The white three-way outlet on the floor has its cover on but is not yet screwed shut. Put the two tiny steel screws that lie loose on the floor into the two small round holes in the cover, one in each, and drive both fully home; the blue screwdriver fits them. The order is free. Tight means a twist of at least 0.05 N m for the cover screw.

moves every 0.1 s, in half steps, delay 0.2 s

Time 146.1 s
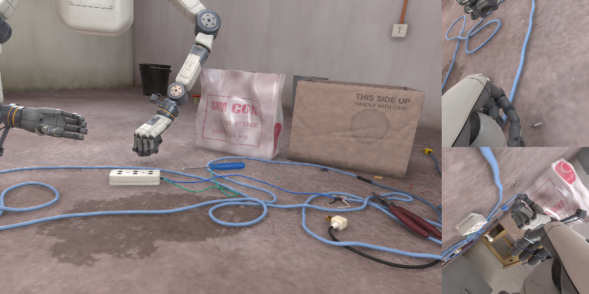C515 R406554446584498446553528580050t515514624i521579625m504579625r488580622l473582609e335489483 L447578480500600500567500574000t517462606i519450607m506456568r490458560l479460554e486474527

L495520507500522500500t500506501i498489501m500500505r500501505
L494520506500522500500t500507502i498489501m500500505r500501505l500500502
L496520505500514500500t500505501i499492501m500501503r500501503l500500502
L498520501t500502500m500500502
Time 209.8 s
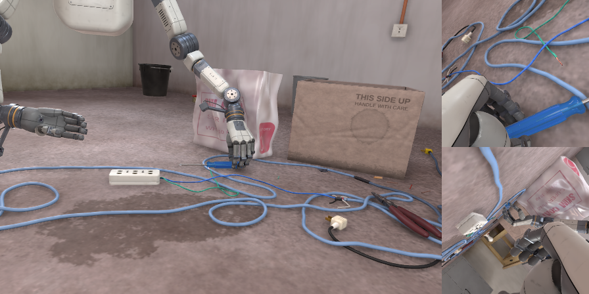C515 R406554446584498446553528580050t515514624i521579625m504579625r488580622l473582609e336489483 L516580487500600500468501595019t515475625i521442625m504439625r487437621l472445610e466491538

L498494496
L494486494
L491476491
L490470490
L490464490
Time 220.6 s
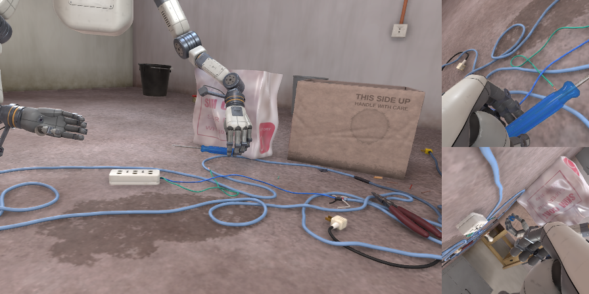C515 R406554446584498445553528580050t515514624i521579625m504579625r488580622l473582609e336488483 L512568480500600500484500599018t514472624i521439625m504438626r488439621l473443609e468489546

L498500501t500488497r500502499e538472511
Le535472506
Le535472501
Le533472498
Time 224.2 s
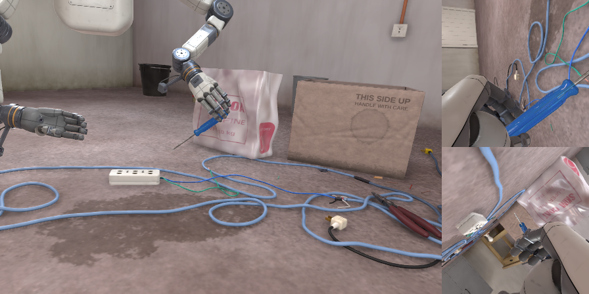C515 R406554446584498446553528580050t515514624i521579625m504579625r488580622l473582609e336489483 L501541481571570506490501600018t515472624i522439625m504439626r487439621l473443609e495462547

L455494502503502464500
L454494500503502464500
L454494500503504464500
L457494501503504464500
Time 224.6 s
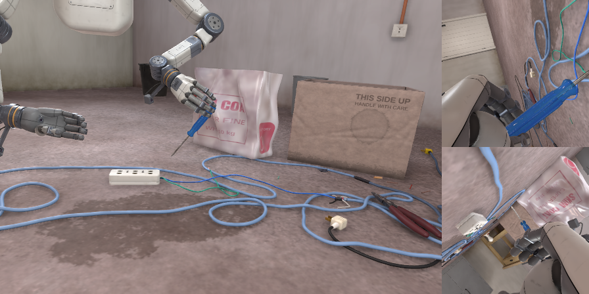C515 R406554446584498446553528580050t515514624i521579625m504579625r488580622l473582609e336489483 L492538481587549506493501600018t516472624i522439625m504439626r487439621l473443609e488474544

L457494501503504464500
L457500501502502467500
L462506501501502470500r501500500
L473512501501502477500
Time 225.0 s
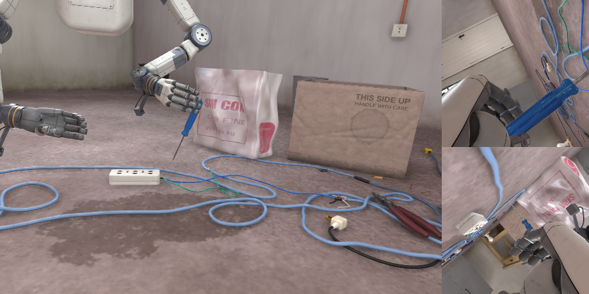C515 R406554446584498445553528580050t515514624i521579625m504579625r488580622l473582609e336489483 L482536481597524504495500600018t516472624i522439625m504439626r487439621l473443609e478484541

L488518500
L497516499
L500508500
hold
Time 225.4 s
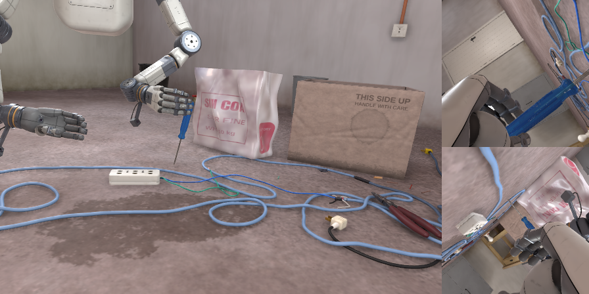C515 R406554446584498445553528580050t515514624i521579625m504579625r488580622l473582609e336489483 L478538481599510504496500600018t516472624i522439625m504439626r488439621l473443609e469489538

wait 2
L500504500
L500506500501500502500t499489497r499500500
L496502497499500514500t499490497
L491496496499500528500i499505499
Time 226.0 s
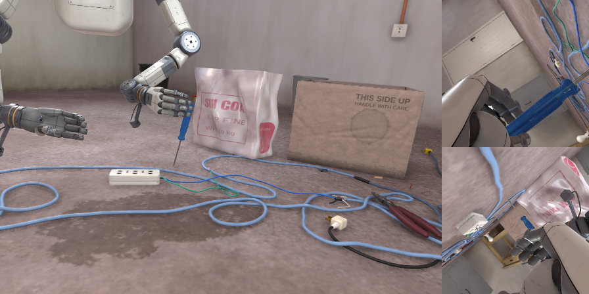C515 R406554446584498446553528580050t515514624i521579625m504579625r488580622l473582609e336489483 L478539481599511504496500600018t516472624i522439625m504439626r488439621l473443609e468490538

L488492495499500535500t500490498
L488490495499500535500
L490492494499500535500
L490494494499500535500
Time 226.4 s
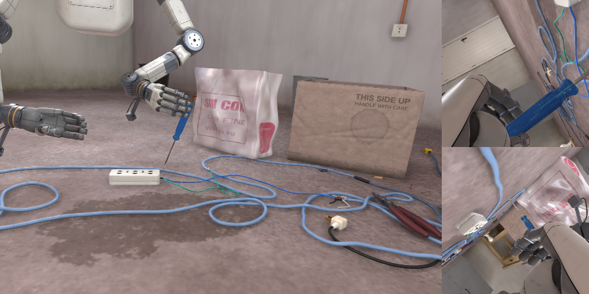C515 R406554446584498446553528580050t515514624i521579625m504579625r488580622l473582609e336489483 L476540480596528504496500600018t515471624i521439626m504438626r487439621l473443609e472488540

L490494494499500535500
L490492494499500535500
L491494496499500535500
L491496496499500532500
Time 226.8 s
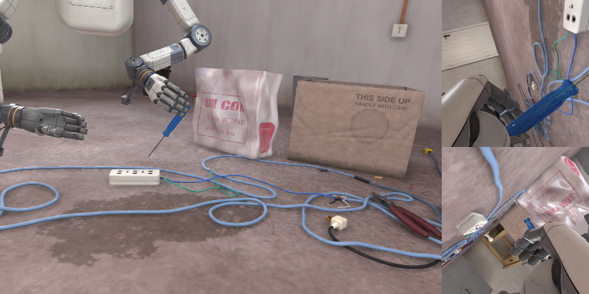C515 R406554446584498446553528580050t515514624i521579625m504579625r488580622l473582609e336489483 L473539479585552503496500600018t515472625i521439626m504438626r487439621l473443609e478483543

L494498497499500519500
L499498498
hold
L500500500500500500500
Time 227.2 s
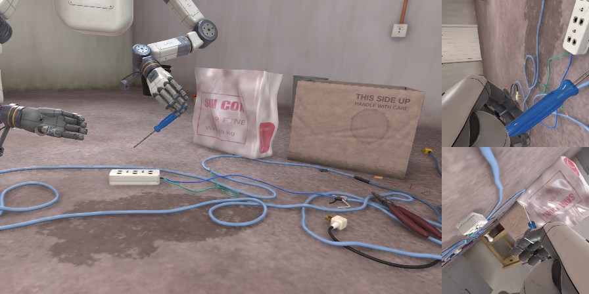C515 R406554446584498446553528580050t515514624i521579625m504579625r488580622l473582609e336489483 L471539478572569503496500600018t515472625i521439626m504438626r487439621l473443609e482479545

L502500499501500497500
L510496501501500486500
L517494502501498472500
L520494503502498467500e485514485
L522492502501498465500e487514484
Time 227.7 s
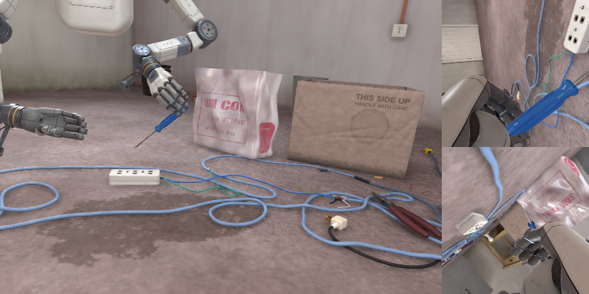C515 R406554446584498446553528580050t515514624i521579625m504579625r488580622l473582609e336489483 L472538478575566503496500600018t515472625i521439626m504438626r487439621l473443609e482480544

L522492502501498465500e486514487
L521494505501498465500
L523492504503498464500
L523494504503498464500
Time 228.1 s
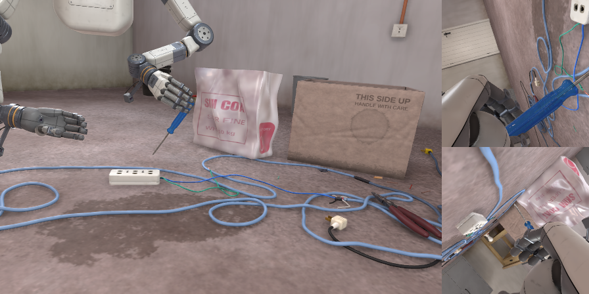C515 R406554446584498446553528580050t515514624i521579625m504579625r488580622l473582609e335489483 L477536479589545505495500600018t515472625i521439626m504438626r487439621l473443609e479483542

L523496504502498467500
L523498504502498467500
L526504506501498465500
L527510508503498464500
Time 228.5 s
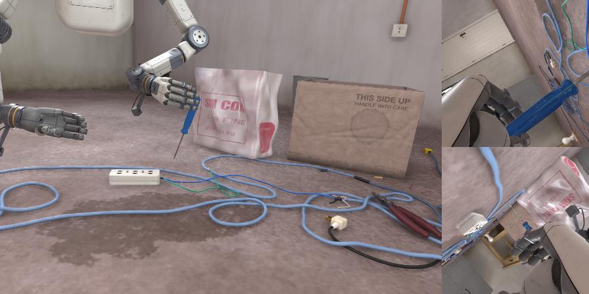C515 R406554446584498446553528580050t515514624i521579625m504579625r488580622l473582609e335489483 L482534480598519507493500600018t515471625i521439626m504438626r487439621l473443609e475486539

L527512508504498466500
L529512507502498467500
L530512509502498467500
L529512507503498469500
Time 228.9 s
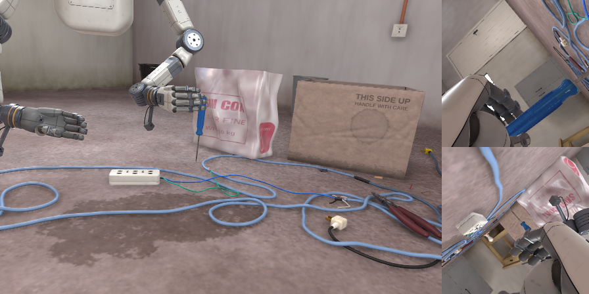C515 R406554446584498446553528580050t515514624i521579625m504579625r488580622l473582609e335489483 L488534482599493509491499600018t515471625i521439626m504438626r487439621l473443609e470489537

L523522505502498474500
L515530506502498483500
L506530503502500492500
L503524501
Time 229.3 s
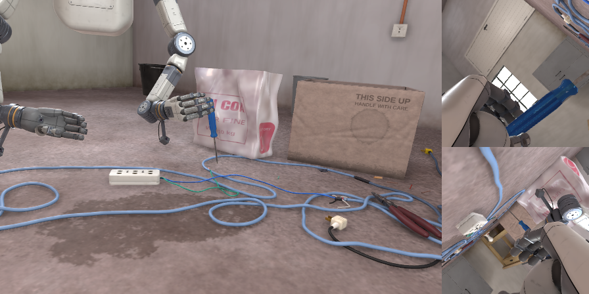C515 R406554446584498446553528580050t515514624i521579625m504579625r488580622l473582609e335489483 L494537483595470510490500599018t515471625i521439626m504438626r487439621l473443609e463492533

L502514499
hold
L501504502
hold
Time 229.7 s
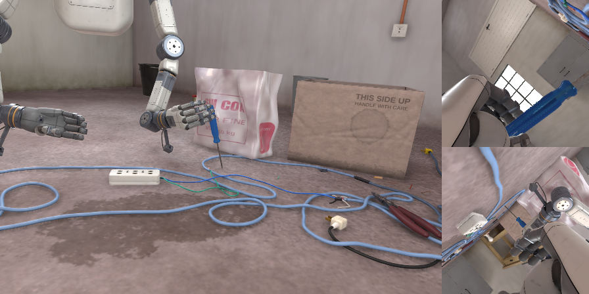C515 R406554446584498445553528580050t515514624i521579625m504579625r488580622l473582609e335489483 L495541483593465510490500599018t514471625i521439626m504438626r487438621l473443609e455495529

L499504503
L494504501500500512500
L487504501497500524500
L485504501499500530500
L485502501499500530500
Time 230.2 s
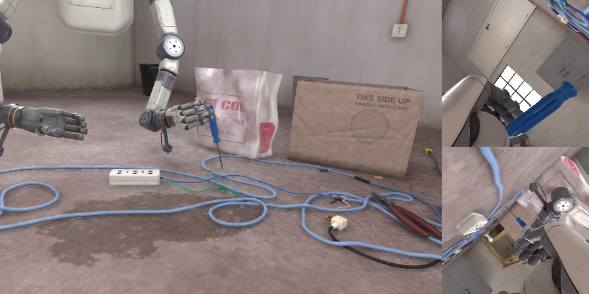C515 R406554446584498446553528580050t515514624i521579625m504579625r488580622l473582609e335489483 L494541483594468510490500599018t513471625i521439626m504438626r487438621l473443609e457494530

L484500500499500528500
L484500500498500526500
L484500500497500527500t502492498i500507498e524488510
L486502499497500527500t502495498i500506498m500501499r500499500
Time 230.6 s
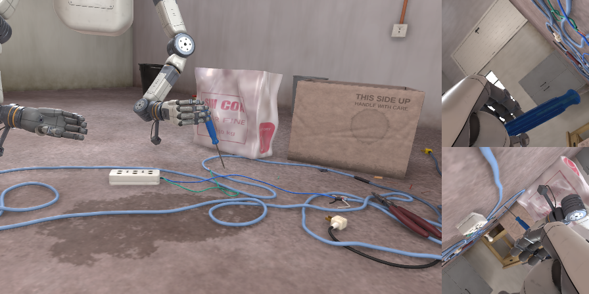C515 R406554446584498446553528580050t515514624i521579625m504579625r488580622l473582609e335489483 L491543483599490510490500599016t514471624i521438626m504440626r487439621l473443609e464492535

L486502499497500527500
L488502500498498529500t501495499
L495498498498498529500t500497500i500504499l500501500
L500496500497500531500i500499500r500499501
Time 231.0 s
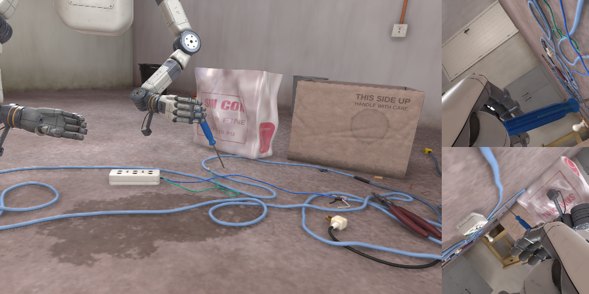C515 R405554446584498445553528580050t515514624i521579625m504579625r488580622l473582609e336488483 L488544483599510510490500599014t515470624i521439626m504441625r487438621l473443609e469489538

L503496501497500531500t499499501i500501501m500503501r500503501l500504500
L503496501496500530500t500498501m500504501r500504500
L503496501499500519500t500497501i500502501r500505500
Lt500496500i500504500m500506500r500506500
